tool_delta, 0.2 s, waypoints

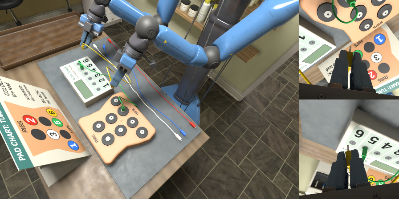R -243 541 630, -41 84 -35, 90 31 -32, 11. L -70 489 381, -46 81 -36, -4 -42 -90, 11. Base. Camera 686, 11 84 53, 99 -12 0

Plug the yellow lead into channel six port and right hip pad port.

R483494513496492508489 L489493517506491489489 B500500500
